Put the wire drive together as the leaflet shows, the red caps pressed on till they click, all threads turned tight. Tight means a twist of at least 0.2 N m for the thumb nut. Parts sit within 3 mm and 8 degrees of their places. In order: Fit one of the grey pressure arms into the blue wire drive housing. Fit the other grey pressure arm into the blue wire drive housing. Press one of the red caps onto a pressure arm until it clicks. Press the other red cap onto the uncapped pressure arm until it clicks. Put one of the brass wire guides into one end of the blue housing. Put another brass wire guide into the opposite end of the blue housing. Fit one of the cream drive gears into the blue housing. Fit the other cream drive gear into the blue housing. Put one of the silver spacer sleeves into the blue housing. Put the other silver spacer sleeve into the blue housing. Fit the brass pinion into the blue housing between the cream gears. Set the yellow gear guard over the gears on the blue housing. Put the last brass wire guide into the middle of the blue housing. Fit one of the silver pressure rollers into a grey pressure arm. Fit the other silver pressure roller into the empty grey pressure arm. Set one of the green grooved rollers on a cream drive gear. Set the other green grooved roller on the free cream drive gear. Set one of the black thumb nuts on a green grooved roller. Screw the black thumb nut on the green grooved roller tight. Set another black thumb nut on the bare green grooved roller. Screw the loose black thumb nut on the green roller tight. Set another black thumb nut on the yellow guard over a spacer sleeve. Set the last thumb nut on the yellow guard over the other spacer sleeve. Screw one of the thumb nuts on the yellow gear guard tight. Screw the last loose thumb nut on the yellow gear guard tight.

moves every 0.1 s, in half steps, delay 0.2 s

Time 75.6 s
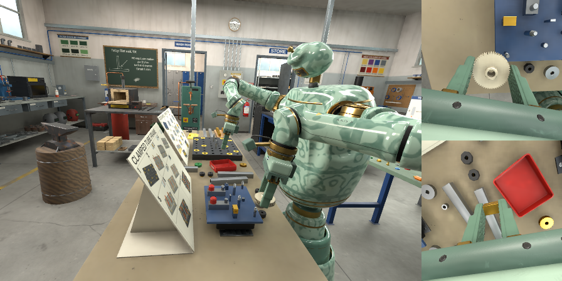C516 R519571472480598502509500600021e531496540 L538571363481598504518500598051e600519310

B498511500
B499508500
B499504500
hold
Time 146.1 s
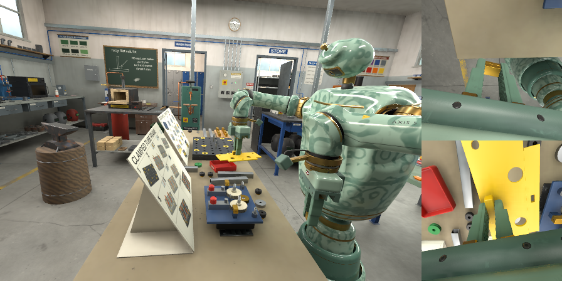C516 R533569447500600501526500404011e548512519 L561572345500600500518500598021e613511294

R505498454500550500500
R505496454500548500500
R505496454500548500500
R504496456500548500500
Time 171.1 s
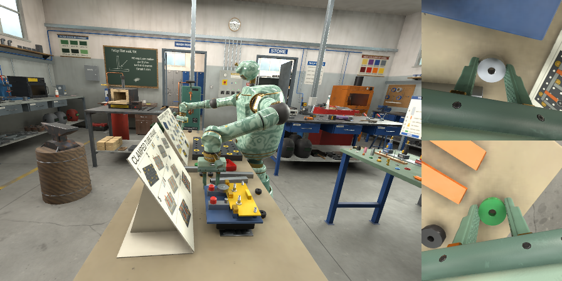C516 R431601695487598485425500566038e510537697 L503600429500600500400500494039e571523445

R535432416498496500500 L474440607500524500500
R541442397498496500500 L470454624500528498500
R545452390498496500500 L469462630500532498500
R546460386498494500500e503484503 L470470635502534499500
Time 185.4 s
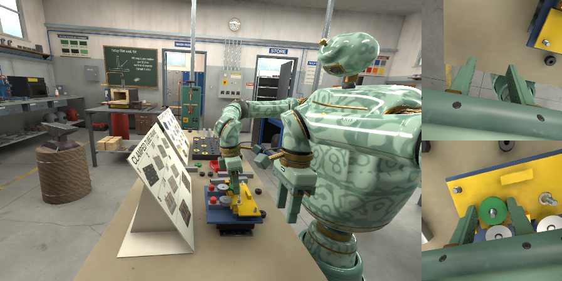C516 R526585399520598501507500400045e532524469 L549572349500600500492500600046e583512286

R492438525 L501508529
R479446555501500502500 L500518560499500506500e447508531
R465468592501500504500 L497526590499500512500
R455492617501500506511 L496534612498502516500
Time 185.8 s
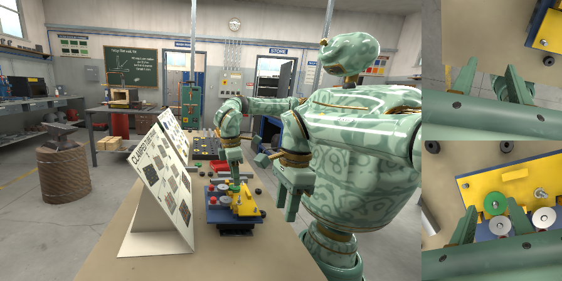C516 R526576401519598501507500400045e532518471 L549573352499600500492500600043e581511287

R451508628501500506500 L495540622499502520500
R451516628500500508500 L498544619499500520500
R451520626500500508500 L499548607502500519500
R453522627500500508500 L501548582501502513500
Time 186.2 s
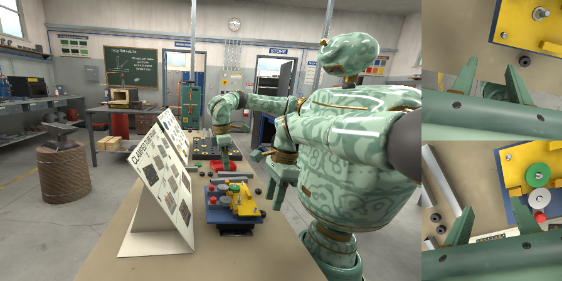C516 R517573423515599501507500400056e534514490 L548580373489599498493501600043e562513302

R453522627502500509500 L499544547502502507500
R451522626502500511500 L500532518
R451522626502500511500 L501516502501500502500
R453524627500500508500
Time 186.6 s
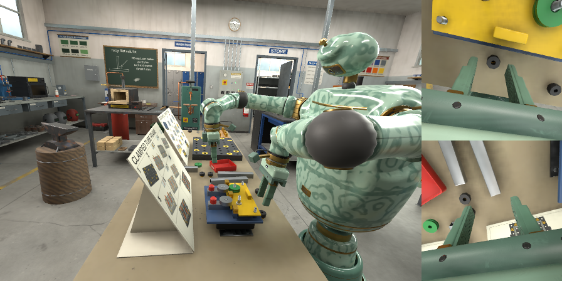C516 R506577449510600500507499400056e540515509 L548589390481598498493501600043e550518320

R453526628500500508500
R454530623502500509500 L500500500
R459536611502500507500
R467538585
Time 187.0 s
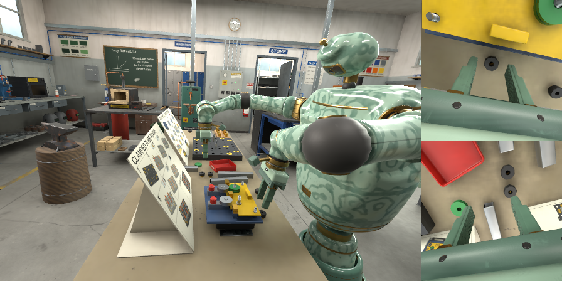C516 R496582475503600499507499400056e548517522 L548591390480598499493500600043e550520321

R482540547
R492530517501500502500
R500514502
R500502498
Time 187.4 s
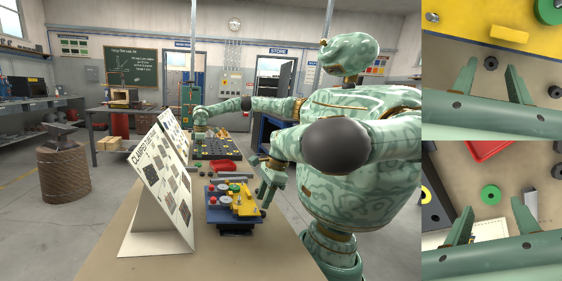C516 R489589492501600500507500400056e551521526 L548592390480598499493500600043e550520321

hold
hold
hold
hold
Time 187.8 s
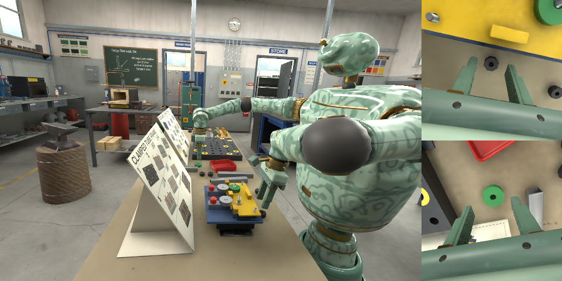C516 R489592493500600500507500400056e551522526 L547592390480598499493500600043e550520321

R502498499
hold
R500498498
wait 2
R500512498 L502514500
R500528498 L503530503
R499546498 L504548501
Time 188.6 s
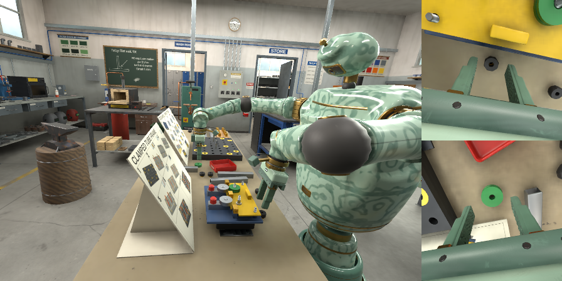C516 R489592492500600500507500400056e551522526 L547592390480598499493500600043e550520321

R499554498 L502554500e504552501
R500546500 L502546499e504544499
R502528500 L502530499
R502512500 L502514500
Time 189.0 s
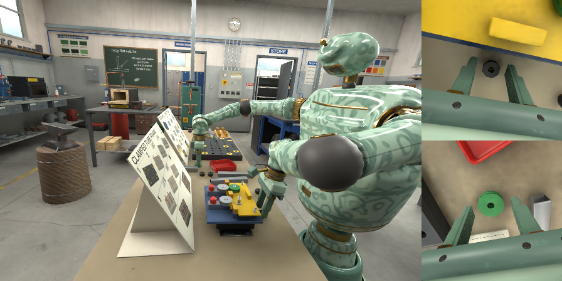C516 R488602492500600500507500400056e550526524 L548602390480598499493500600043e550527322

hold
hold
R500498500500500500460 L500498498500500500460
R500498500500500500460 L500498498500500500460
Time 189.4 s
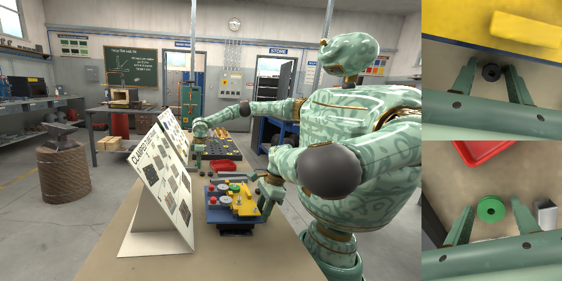C516 R488605492500600500507500400056e550528523 L548604390480598499493500600043e550531322

R500498500500500500461 L500498500500500500472
hold
hold
L502500500
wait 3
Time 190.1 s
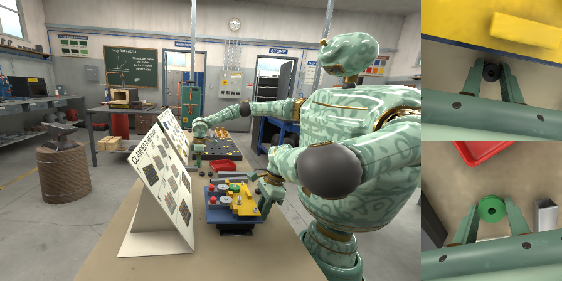C516 R488605492500600500507500400039e550528523 L548604390480598499493500600025e550531322

R503478497 L500478498
R509454488 L499452494
R524436459 L497420479
R543432426 L496402458
R557438401498500500500 L491404426
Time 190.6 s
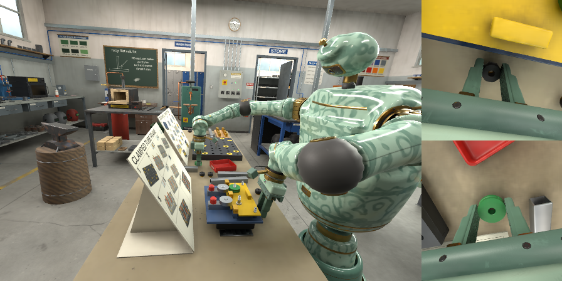C516 R489600491500600500507500400039e550526524 L548600390480598499493500600025e550527321

R564450388 L487422400
R567462383 L485444383499498498500e596480383
R566468380 L483460375
R564470378 L482472368
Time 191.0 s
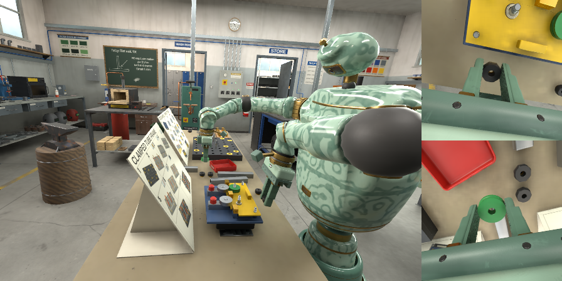C516 R499588473499600500507500400039e550521524 L546582376479598499494499600025e560514306

R559472376 L484478369498500500500
R553472375 L484480371
R547472373 L484482377
R539470372 L489488403
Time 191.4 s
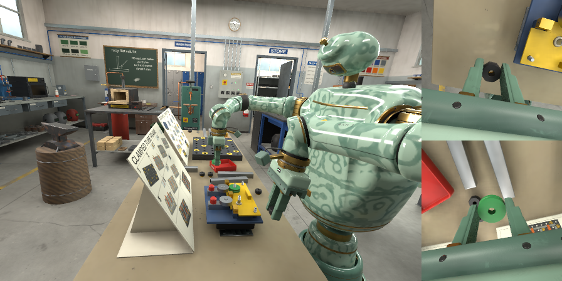C516 R512582449499600500507500400039e543519514 L542575350480598499493500600025e584515285

R533470372 L494492433
R527470371 L496496464
R521472369 L499498487500500500500
R518474366
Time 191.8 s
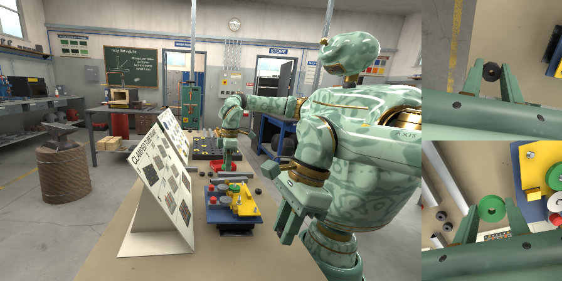C516 R521576423500600501507501400039e535517493 L539572330480598499493500600025e601517278

R518478366
R515486378
R513496394
R506512432
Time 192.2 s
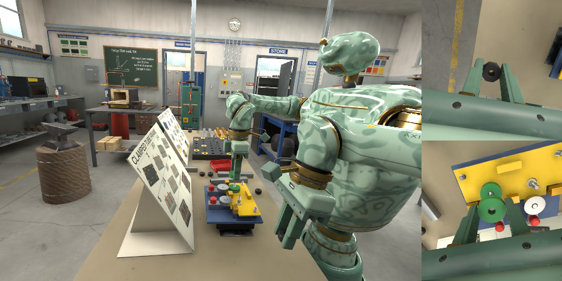C516 R525572399500600501507501400039e533514467 L539572329480598499493500600025e602517278

R502524467
R500524492
R500514500
hold
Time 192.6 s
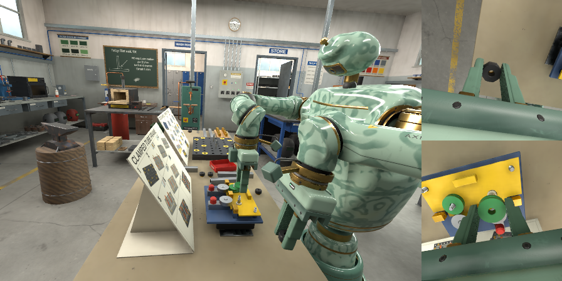C516 R527573380500600501507501400039e536516451 L539572328480598499493500600025e602517278

hold
hold
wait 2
R500498502
hold
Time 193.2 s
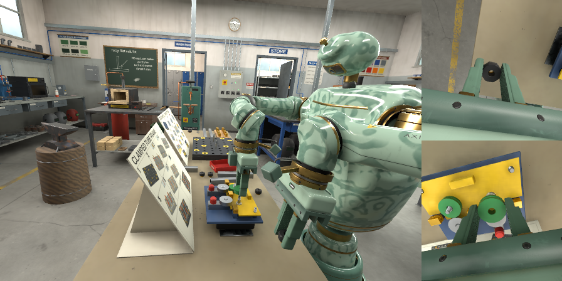C516 R527575380500600500507500400039e536517451 L539572328480598499493500600025e602517278

R501498502
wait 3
R500504502
R500510502
R500514502
R500516502
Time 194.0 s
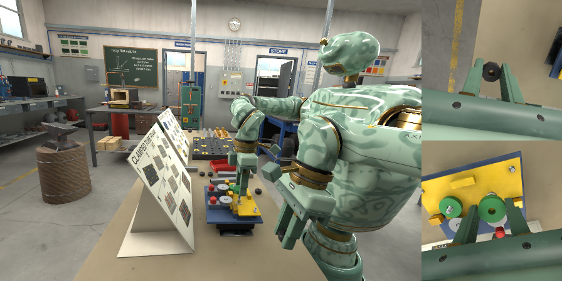C516 R527576380500600500507500400039e536517452 L539572328480598499493500600025e602517278

R500526500
R502534500
R502532500
R502524500
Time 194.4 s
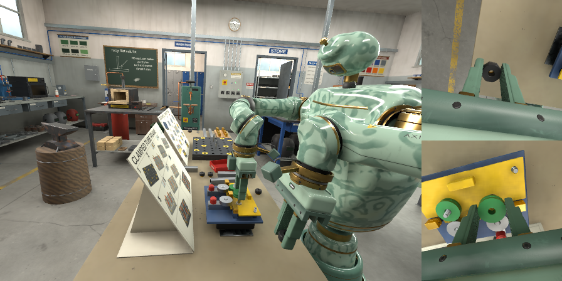C516 R527580380500600500507500400039e536520452 L539572329480598499493500600025e602517278

hold
hold
R500500500
hold
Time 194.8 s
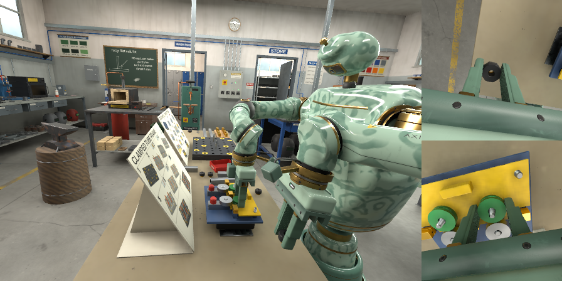C516 R527585380500600500507500400039e536523452 L539572329480598499493500600025e602517278

R500500500500500500510
R500500500500500500507
R502496500
R502478500
R499456504498498500500
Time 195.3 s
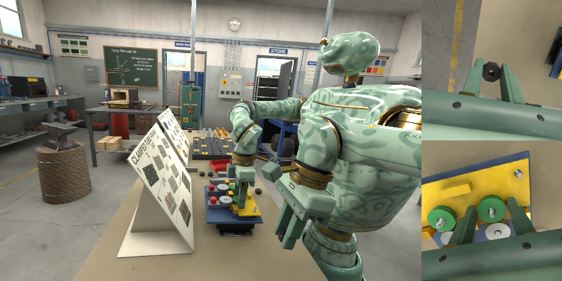C516 R527585380500600500507500400046e536523451 L539572328480598499493500600025e602517278

R494442515500486500500 L500498500
R488440534500470500500 L499498504500498500500
R475456568500446500500 L495498519500494500500
R463478600500424500497 L490496541500484500500
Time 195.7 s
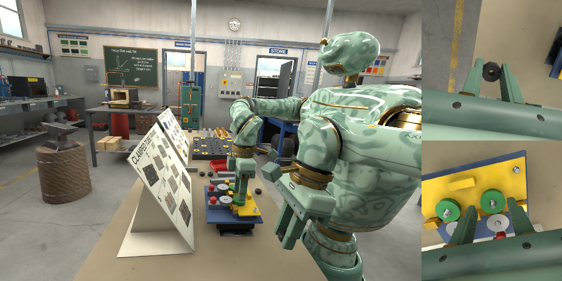C516 R526578381500600500511500401046e535518453 L539572328480598499493500600025e602517278

R455498617500406500500 L481492571498466500500
R458510615502398500500 L473488596500448500500
R460516608502396500500 L469488612500432502500
R463520602502396500500 L470488616500422502500
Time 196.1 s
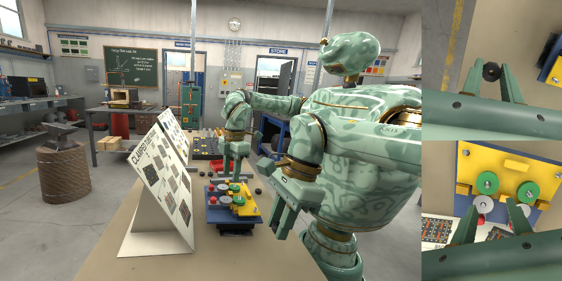C516 R520572399500600499557500418043e533511470 L537571336480598496481500598025e592515281

R463520600500394500500 L471490619501418502500
R465518601500394500500 L472494617501420502500
R465518601501394502500 L476502609501434502500
R463520602501394502500 L480510592501452502500e448466605
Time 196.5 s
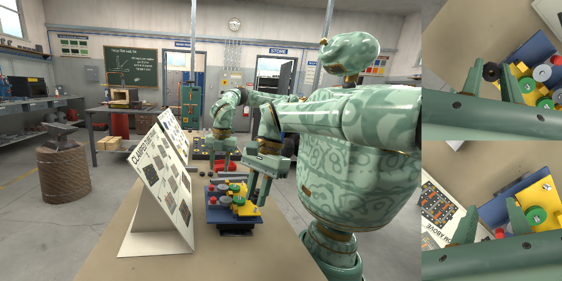C516 R512576418500600500595500470043e534509488 L531569357485598487439501580025e565504301

R460522608502394500500 L488522557501470502500e469482569
R461528612502398500500 L494526525501486502500e486496534
R460532608502410500500 L499520506e495498513
R467540595502428500500 L502512500502498500500e498504501
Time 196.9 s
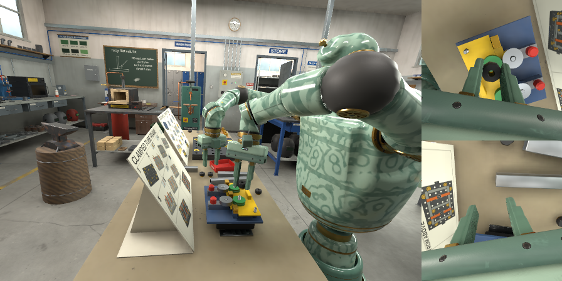C516 R503581442500600500585500553043e538509503 L526572379491598481411501545025e553497323

R476540566502454500500 Le500500500
R492538531502476500500
R498522508
L500500498
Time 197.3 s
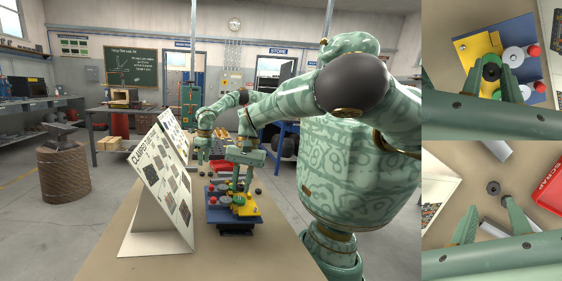C516 R496589461500600500547500588043e542512512 L526575380491598482410500543025e552497324

hold
hold
hold
hold
R500498498
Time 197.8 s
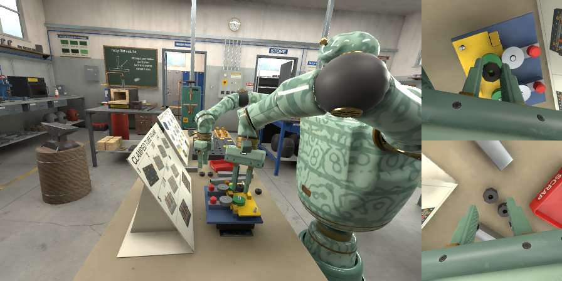C516 R495591462500600500544500590043e542513512 L526575379491598482410500543025e552497324

R501498496
hold
hold
hold
R500516500 L503504505
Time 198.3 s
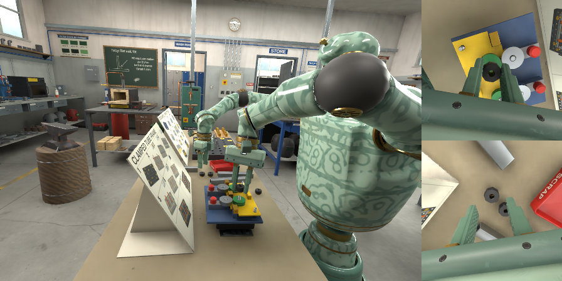C516 R495591461500600500544500590043e542513511 L526575379491598482410500543025e552497324

R500534502 L502510507
R500550502 L503514505
R502554500 L501514502e496502507
R502542500 L502518500e496500509
